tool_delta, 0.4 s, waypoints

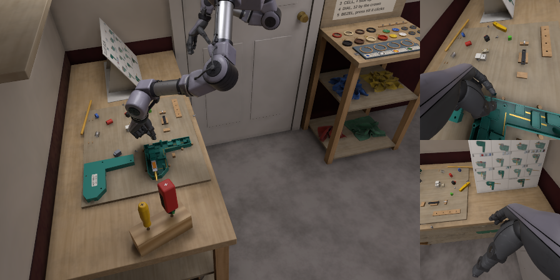R -76 796 1529, 25 82 -51, -91 39 17, 96, tips 15 -12 123, 26 105 124, 5 106 125, -16 106 122, -40 102 103. L -271 913 1016, 40 92 -4, 74 -35 -57, 6, tips 13 -33 123, 22 -62 125, 5 -45 63, -12 -43 55, -28 -40 51. Base. Camera 1846, -2 68 73, 100 4 0

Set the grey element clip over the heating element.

R500500499500500500500 L478526498508475457494t510468486i498533482m500501501r500501501l500499500 B500500500
